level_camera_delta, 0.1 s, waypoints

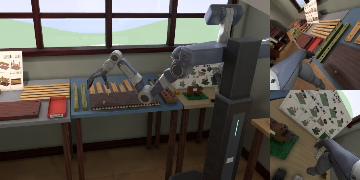R 632 710 1797, 17 99 0, -8 1 100, 75, tips 15 2 125, 23 93 125, 6 91 125, -10 40 66, -21 39 59. L -210 637 1531, 0 100 0, 99 0 -13, 96, tips 15 12 123, 21 -106 124, 4 -106 125, -13 -107 122, -28 -104 102. Base. Camera 804, 1 39 92, 100 -3 0

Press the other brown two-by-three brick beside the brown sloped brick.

R549514501500505493491t500504500i500494500m500494500r500500501l500500500 L500500500 B500499500
